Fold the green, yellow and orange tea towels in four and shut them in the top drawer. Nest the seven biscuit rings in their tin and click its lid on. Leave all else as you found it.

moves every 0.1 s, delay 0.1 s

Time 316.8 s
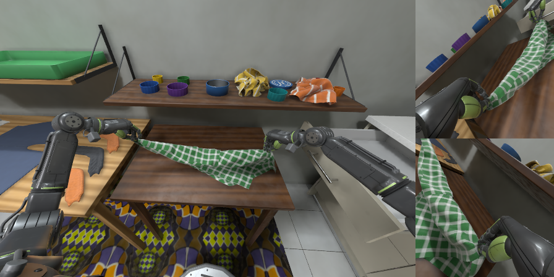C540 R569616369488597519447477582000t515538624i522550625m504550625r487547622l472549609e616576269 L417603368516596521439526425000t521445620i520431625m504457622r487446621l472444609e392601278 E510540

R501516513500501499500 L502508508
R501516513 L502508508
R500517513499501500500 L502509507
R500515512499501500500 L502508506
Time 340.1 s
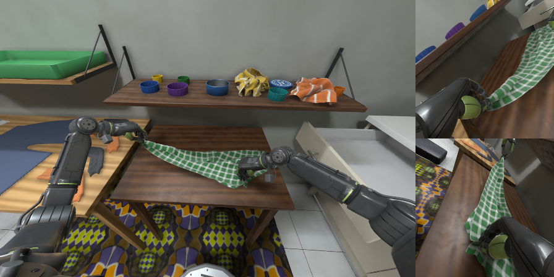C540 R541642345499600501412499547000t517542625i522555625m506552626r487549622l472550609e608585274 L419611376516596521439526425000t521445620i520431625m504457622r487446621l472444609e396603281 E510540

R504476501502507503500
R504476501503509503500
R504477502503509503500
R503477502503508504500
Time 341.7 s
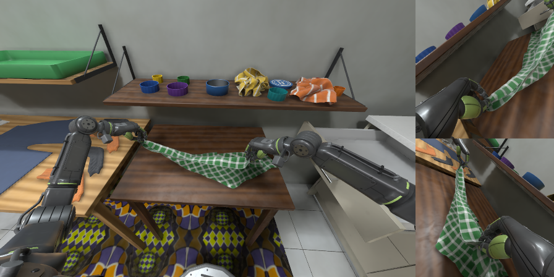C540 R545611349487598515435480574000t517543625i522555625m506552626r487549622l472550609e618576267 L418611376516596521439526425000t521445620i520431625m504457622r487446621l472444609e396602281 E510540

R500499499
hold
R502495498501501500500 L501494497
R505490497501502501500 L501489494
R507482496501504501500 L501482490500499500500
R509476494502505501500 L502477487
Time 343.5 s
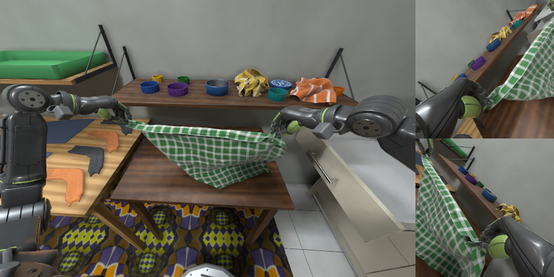C540 R558570342484593532458464584000t517543625i522556625m506552626r487549622l472550609e626563256 L420570357520594529448535422000t521445620i520430625m504457622r487446621l472444609e388593280 E510540

R505468495503503501500 L500467491504498498500
R506467495504502502500 L500467491504498498500
R506467495504502502500 L500467490503498498500
R506467495504503501500 L500466490503497498500
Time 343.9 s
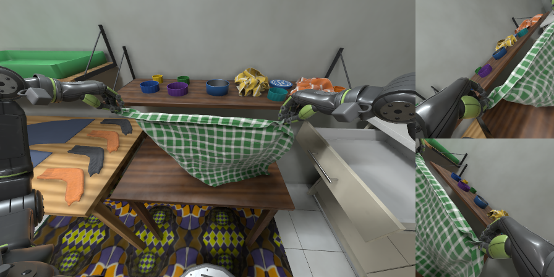C540 R560556341483591538462459583000t517543625i522556625m506552626r487549622l472550609e627558255 L421556354522591534451541423000t521444620i521430625m504457622r487446621l472444609e386587282 E510540

R505467495504503501500 L500466490504497498500
R505468495504502502500 L499467491504498498500
R505469495503502502500 L499469491504498498500
R506472496503503501500 L499471492503498498500
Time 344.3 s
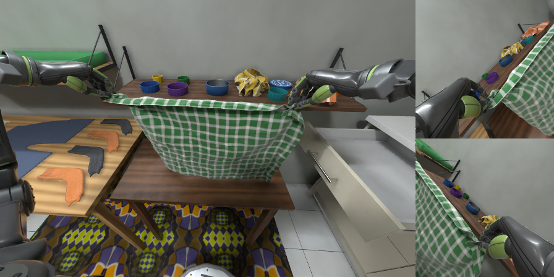C540 R561543339482588543466453582000t517543625i522556625m506552626r487549622l472550609e627554256 L421542350523589540455546424000t522443619i520429625m504457622r487446621l472444609e384579284 E510540

R505477496503502501500 L499476493502498499500
R504481497502501501500e500492499 L499481495502498499500
R504489498501501500500 L499488497
R503495499
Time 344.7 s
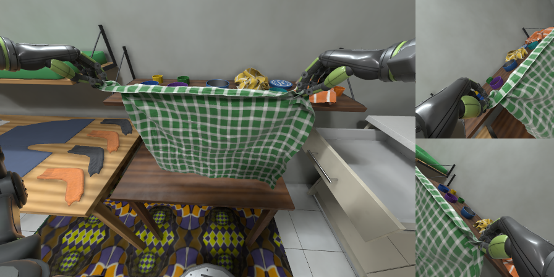C540 R562534338481587546468450581000t517543625i523556625m506552626r487549622l472550609e627550256 L421533348524587543458549424000t522443619i521429625m504457622r487446621l472444609e383573285 E510540

hold
hold
hold
hold
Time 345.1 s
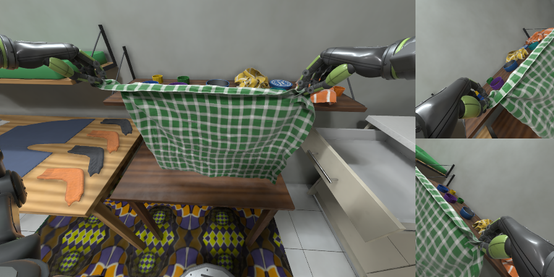C540 R563533338481587547469450581000t517543625i523556625m506552626r487549622l472550609e627549256 L421533348524587543458549424000t522443619i521429625m504457622r487446621l472444609e383572286 E510540

hold
hold
hold
hold
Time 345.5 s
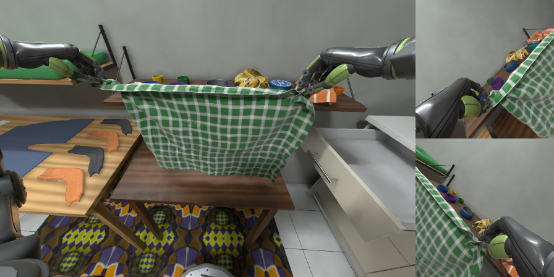C540 R562533338481587547469450581000t517543625i523556625m506552626r487549622l472550609e627549256 L421533348524587543458549424000t522443619i521429625m504457622r487446621l472444609e383572286 E510540

hold
hold
hold
hold
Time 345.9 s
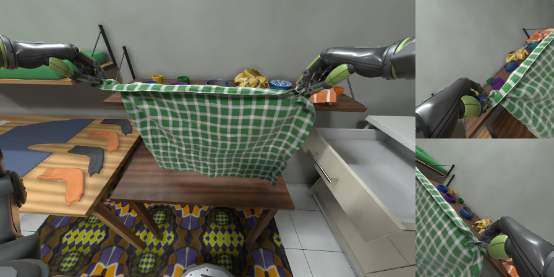C540 R562533338481587547469450581000t517543625i523556625m506552626r487549622l472550609e627549256 L421533348524587543458549424000t522443619i521429625m504457622r487446621l472444609e383572286 E510540

hold
hold
hold
hold
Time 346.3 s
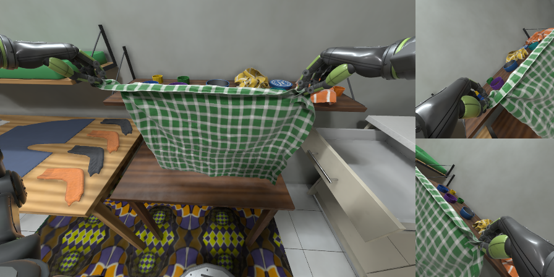C540 R562533338481587547469450581000t517543625i523556625m506552626r487549622l472550609e627549256 L421533348524587543458549424000t522443619i521429625m504457622r487446621l472444609e383572286 E510540

hold
hold
hold
hold
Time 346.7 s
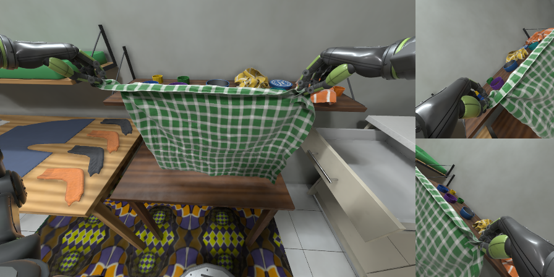C540 R562533338481587547469450581000t517543625i523556625m506552626r487549622l472550609e627549256 L421533348524587543458549424000t522443619i521429625m504457622r487446621l472444609e383572286 E510540

hold
hold
hold
hold
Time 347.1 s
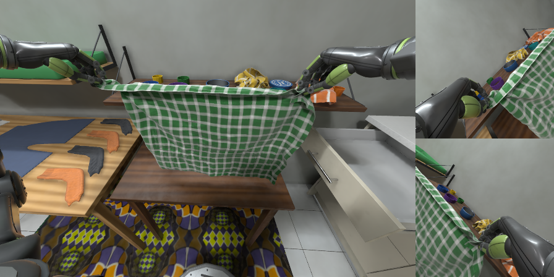C540 R563533338481587547469450581000t517543625i523556625m506552626r487549622l472550609e627549256 L421533348524587543458549424000t522443619i521429625m504457622r487446621l472444609e383572286 E510540

hold
hold
hold
hold
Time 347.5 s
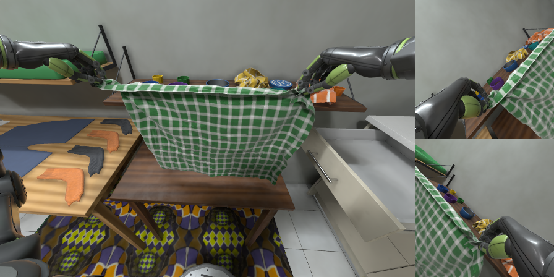C540 R563533338481587547469450581000t517543625i523556625m506552626r487549622l472550609e627549256 L421533348524587543458549424000t522443619i521429625m504457622r487446621l472444609e383572286 E510540

hold
hold
hold
hold
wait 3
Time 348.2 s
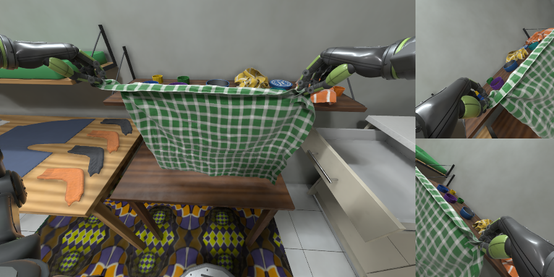C540 R563533338481587547469450581000t517543625i523556625m506552626r487549622l472550609e627549256 L421533348524587543458549424000t522443619i521429625m504457622r487446621l472444609e383572286 E510540

hold
hold
hold
hold
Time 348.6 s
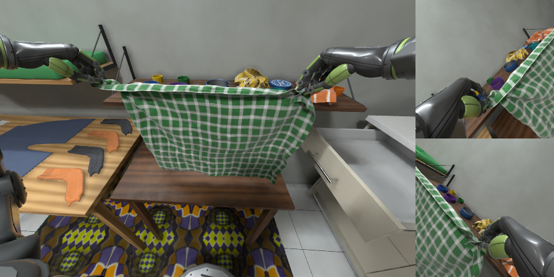C540 R563533338481587547469450581000t517543625i523556625m506552626r487549622l472550609e627549256 L421533348524587543458549424000t522443619i521429625m504457622r487446621l472444609e383572286 E510540

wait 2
R502498496 L499498496500498500500e501500501
R501497493499501499500 L500496492500495501500
R501495488 L500494487499493501500
R500494485498500499500 L500493484498491501500
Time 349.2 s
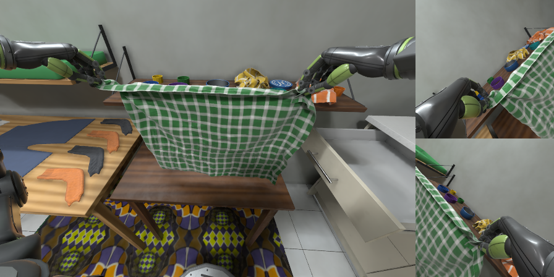C540 R562533336482587546469450581000t517543625i523556625m506552626r487549622l472550609e627549256 L421533346523587544460549423000t522443619i521429625m504457622r487446621l472444609e382572285 E510540

R500493483497500499500 L500493482498490501500
R499493482497500499500 L500493481498489501500e490484488
R499493482498501498500 L501493481497489501500e485479480
R499493481497501498500 L501493480497489501500e488478483
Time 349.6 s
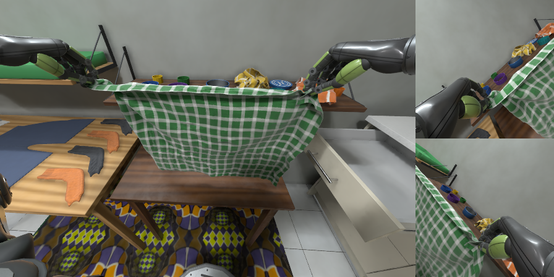C540 R561530330483589543468453583000t517543625i523556625m506552626r487549622l472550609e627547254 L421530339516588544471547416000t522443619i521429625m504457622r487446621l472444609e379567282 E510540

R499493480497500499500 L500493480497489501500e490479485
R499495481497500499500 L500495480497490501500e492480487
R499497481496500498500 L500497480496490501500e494482491
R498498480495500498500e500494498 L500498480495490500500e498485496
